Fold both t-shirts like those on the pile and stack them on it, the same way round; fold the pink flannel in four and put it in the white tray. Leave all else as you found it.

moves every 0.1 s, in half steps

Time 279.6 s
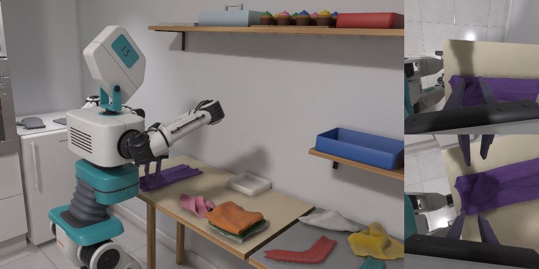C516 R444666625489597521591502542038e511570576 L424664661505600496555500584040e356594702

R496512499503474494500 L481516466506514503500
R496514499504474493500 L484518466506514503500
R494514500504474493500 L486520466504514501500
R493516501503474494500 L489522466504514501500
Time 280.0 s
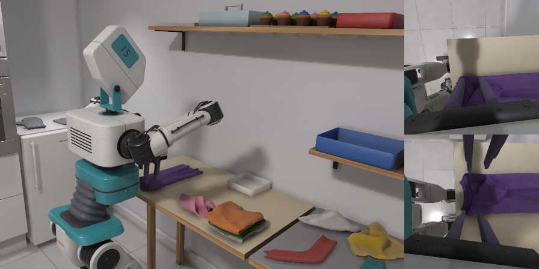C516 R443670624490597521581496559038e510571579 L421668654503600500564498577040e361595702

R493516504503474494500 L489524466504512501500
R493514504503476494500 L492522469506512503500e540502501
R497508503501486496500 L496514482
R500504500501496499500 L500504494500502500500
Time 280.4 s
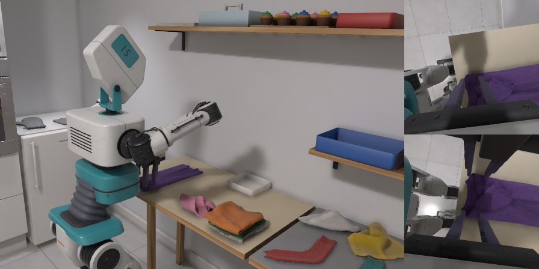C516 R442672625490597521570492571038e509573582 L419672647502600504570496572040e369596702

hold
hold
R499506499500500500503 L499508499503500500500
R496514496503500500500 L497514497504500499500
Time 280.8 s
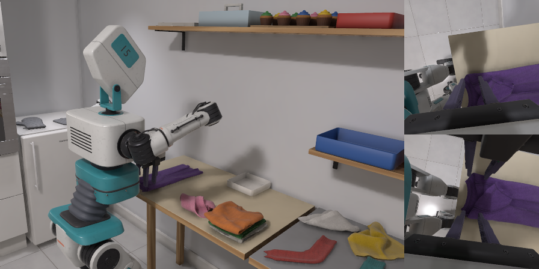C516 R442673625490597522569491571038e509573582 L419673647502600504570496572040e370596702

R494518494 L496518496506500497500
R496518493501500501504 L496518496506500497500
R497518494501500501500e497510506 L497518497506500497500
R497518494503500500500 L500518497504500499500
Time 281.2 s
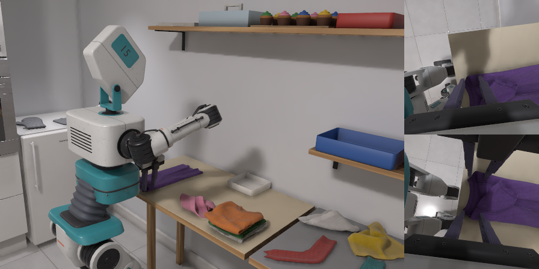C516 R441677623489597523569490571042e509576583 L418677647504600508570491571040e372599702

R497514497 L499516499503500500500
R501510499 L500510500
R501508501 L499508499
R500508500 L499508499
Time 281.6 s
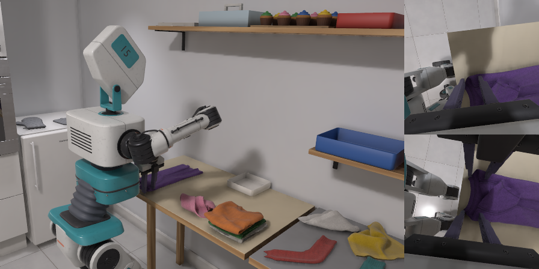C516 R441680623490596524569490571042e509578584 L418680646504599510570490571040e374601701

R500508500 L499510501501500499500
R500508500500500500495 L499508501501500499497
R501508501 L500506503500500500500
R503508503497500500491 L501506504499500501492
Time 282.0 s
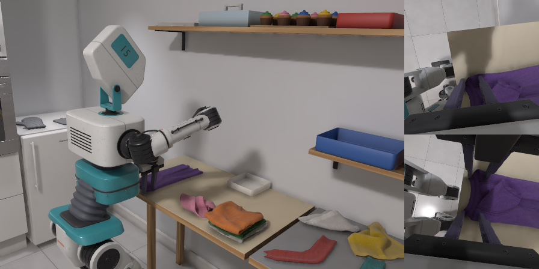C516 R440680623489596524569490571038e509578585 L418681646505599510570490571038e373601701

R507506507 L503506506499500501500
R511506512501502499493 L506504506499500501495
R513506513501502499500 L507504507
R511504512500500500494 L506504506499500501494
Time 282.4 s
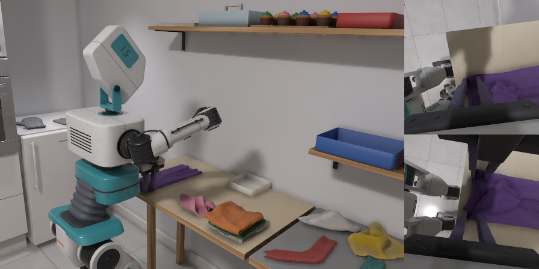C516 R441681623488597522570492571028e510578584 L419681647504600508570491571028e373601701

R511504512 L504504507
R508504506500500500495 L503504506500500503495
R507504504 L504504507
R504504504499502501495 L506504506499500501494
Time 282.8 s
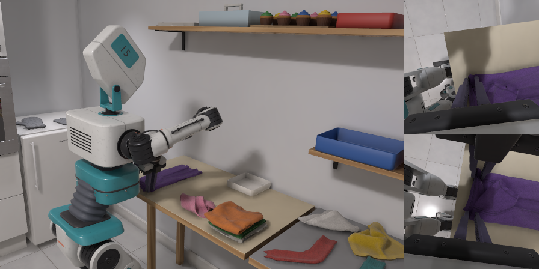C516 R442680625488597522569492572018e510578583 L419681648503600508570492571018e373601701

R506504506 L506504506
R506504503497500503496 L503504506497500503496
R506506503 L503504506
R506506503 L504504504499500501497
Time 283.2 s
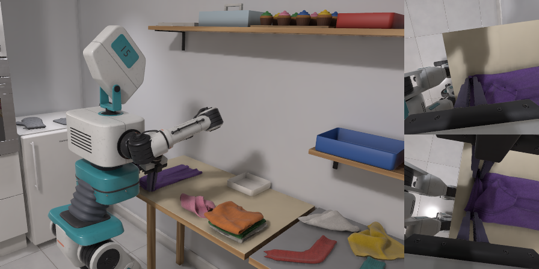C516 R443680626486597521570494571009e511579582 L420681649502600506570494571011e372601702

R506504503497500500497
hold
R501506501500500500503
hold
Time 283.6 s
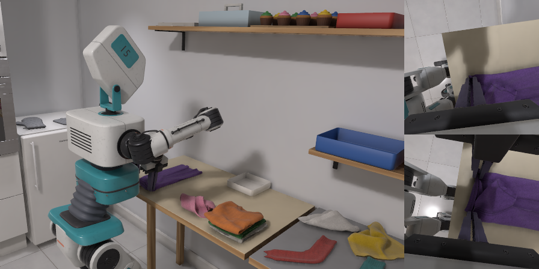C516 R443680626486597521570494572006e511579582 L420681649502600506570495571008e372601702

hold
R501500501 L500500500
hold
R500502500 L501502501
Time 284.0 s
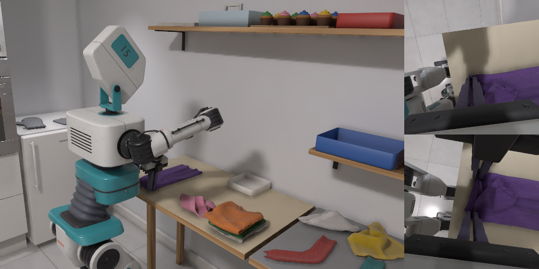C516 R443680626486597521570494572008e511578582 L420681649502600506570495571008e372601702

hold
hold
R500502500500500500497 L500502500500500500497
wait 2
R500502500500500500504 L500502503500500500505
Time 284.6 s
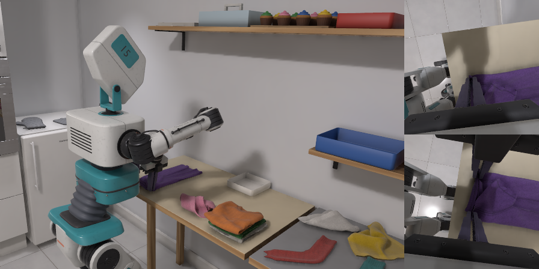C516 R443680626486597521570494572005e511578582 L421681649502600506570495571005e372601702

R500502500500500500490 L500502503500500500490
hold
R503504500
L500504500
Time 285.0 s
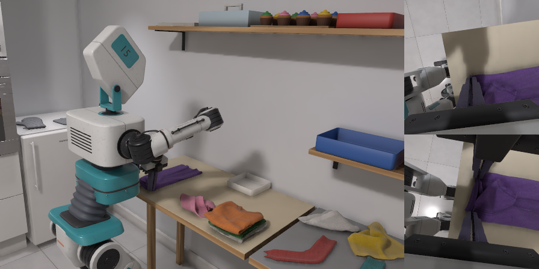C516 R443680626486597521570494572006e511579582 L421681649502600506570495571006e372601702

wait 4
L499504501
hold
hold
hold
R507488504 L503488506499500501500
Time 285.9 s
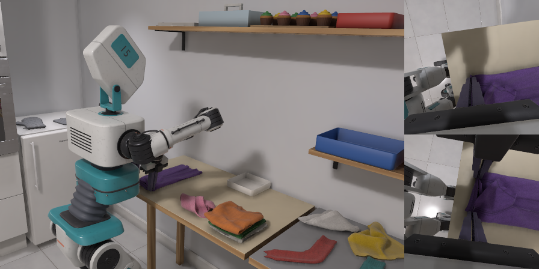C516 R443680626486597521570494572004e511579582 L421681649502600506570494571005e371601702

R511472509499500501500 L507472510
R514464512 L513462513
R514464512499500501500 L513462513497500500500
R515466513497500500500 L512464516
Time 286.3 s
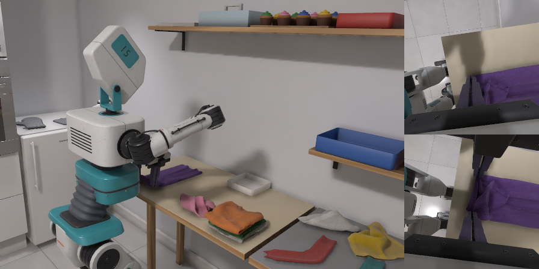C516 R446673628485597521570496572004e513575577 L423673652502600504570496571005e369597702

R515466516497500500500 L514466517
R517466517 L517466517497500500500
R518468519497500500500 L517466517
R518468519496500501500 L518468519497500500500
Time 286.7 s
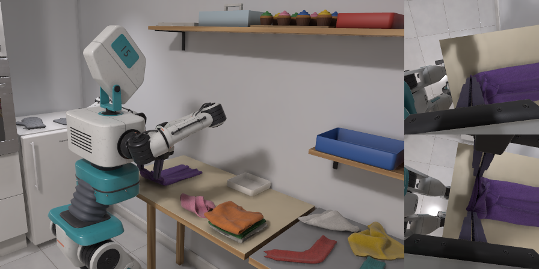C516 R450666632485597519570497572004e513572574 L426666655502600503570497571005e368593702

R519468520 L519470520496500499500
R522470523499500501500 L521470522496498499500
R522470523497500500500e500492494 L522470523496498499500
R525474523497500500500e497492497 L525474526497500500500
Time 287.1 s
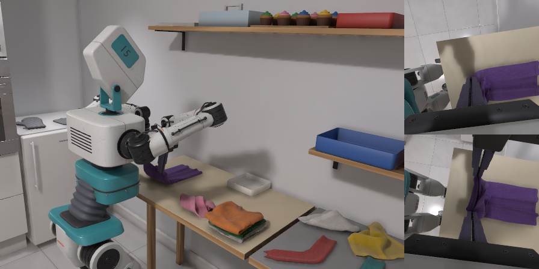C516 R454660636484597517570499572004e514571573 L430660659502600500570499572005e366591702

R526476527e499496499 L525476529497500500500
R532478530497500503500e501504501 L529478530494500500500
R535480533 L533480535494500500500
R538484539497500503500 L538482539494500500500
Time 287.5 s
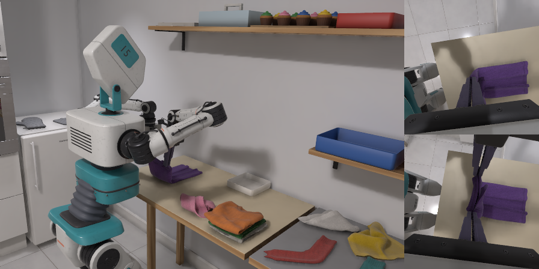C516 R461654643482597515570502572004e514571573 L437654667502600495570502571005e368590701

R540484542496500501500 L540484542494500500500e517494497
R542488543496500501500 L542488543494500500500e520494498
R540492542497500503500 L542492543496500499500e523500498
R543500542 L542500543496500499500e523504498
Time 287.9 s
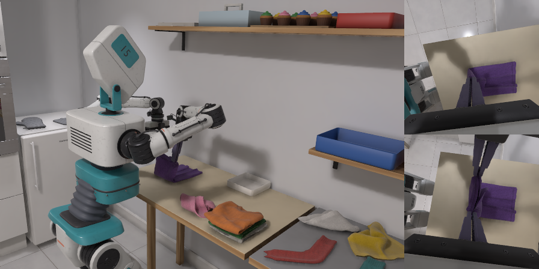C516 R469651652481597512569505572004e513574576 L445651675502600491570505571004e372589701

R542508543 L542506543
R542512543500502500500 L542512543499498499500
R542516543 L542516543
R540518539500500500500 L539518540500500500500
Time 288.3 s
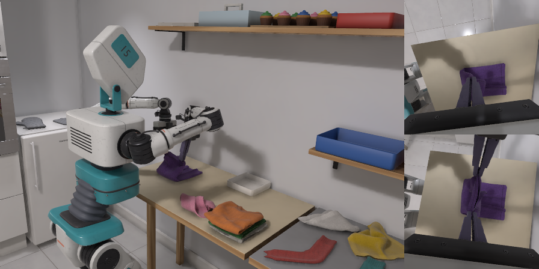C516 R480653662479597512570506571004e511579582 L456653685503599488570507571004e379591700

R536520535 L535520536500500500500
R531520532499500499500 L531522532
R528522529 L528522529
R525524526 L525522526
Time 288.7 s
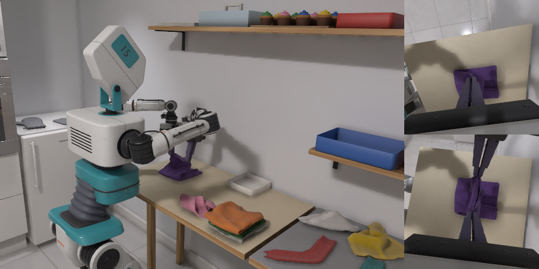C516 R486657669479597511569507572004e508584588 L462657692502599487570507571004e386594698

R525524523 L524524524
R522526523 L522526523
R521526522 L521526522
R518526519 L518526519e520508492
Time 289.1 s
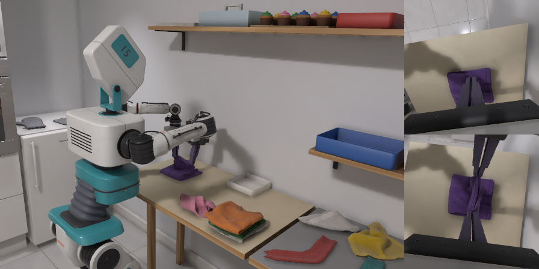C516 R491664674479597510570507572004e506589593 L468664698503599488570507571004e392597696

R518526519 L517524517e520508492
R518526516 L515524519e517510492
R515524516501500499500 L514524517501500499500e516510493
R514522514 L514522514e514510492
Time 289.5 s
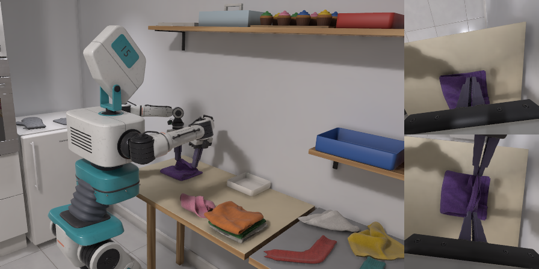C516 R495669678479597511570507572004e502594597 L471669702503599488570507571004e396599694

R513522513501500499500 L513522513501500499500e513508493
R513522510501500499500 L511522512
R510520507 L508520509501500499500
R506512506501500499500 L506512506
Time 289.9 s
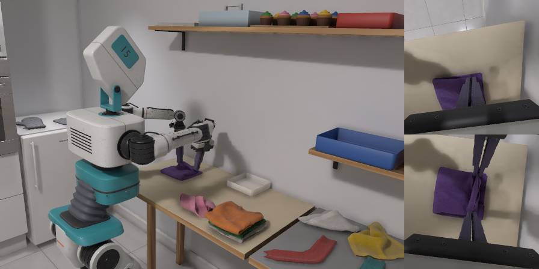C516 R498674681480597512570506572004e500598599 L474674704504599489570506571005e399601693

hold
L500500500
hold
hold
R499500499500500500510 L499500499500500500510
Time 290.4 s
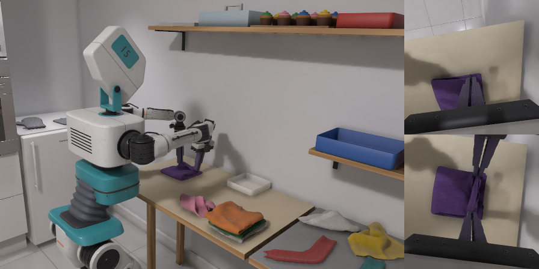C516 R498674681480597512570505572004e500598599 L474674704504599489570505571005e399601693

R499500499500500500520 L499500499501500499519
R499500499
R497500500501500499532 L499500499500500500531
L500500497500500500500
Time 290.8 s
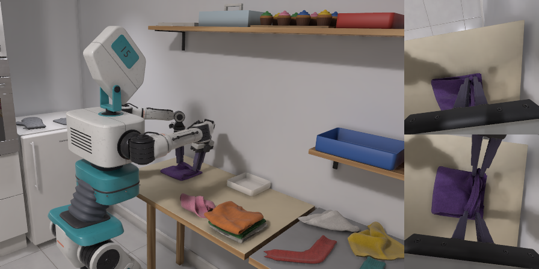C516 R498674681480597512570505572022e501598598 L474674704505599490570504571012e398601693

R499500501501500499515 L501500496501500499525
L501502499
R499500501
R501502504503500497500 L504502501503500497500
